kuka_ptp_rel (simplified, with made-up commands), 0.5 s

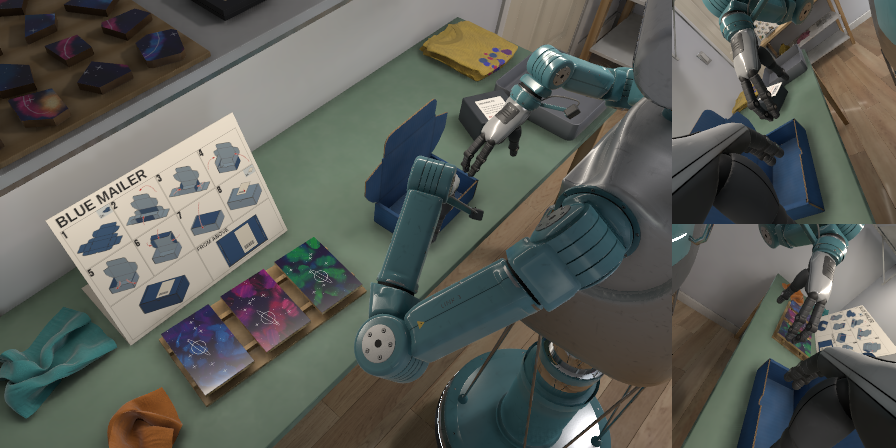R joints 42 39 -44 133 63 -82 -2, 348 -88 958, 0 0 -100, 30 95 0, 96, tips 16 -12 123, 21 106 124, 4 107 126. L joints 36 46 -38 139 63 -81 1, 335 114 958, -1 1 -100, -39 92 1, 96, tips 15 12 123, 21 -106 124, 4 -106 125. Torso joints 322. Base. Camera -34 812 1856, 43 -46 -77, -72 -69 1

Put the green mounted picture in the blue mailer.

R: PTP_REL {A1 -0.55, A2 0.93, A3 0.62, A4 0.12, A5 0.64, A6 0.67, A7 -0.68}
L: PTP_REL {A1 0.73, A2 -1.04, A3 -0.73, A4 -0.07, A5 -0.68, A6 -0.89, A7 0.72}
SET_base({forward 2.2, left 113.0, turn_left 0.01})
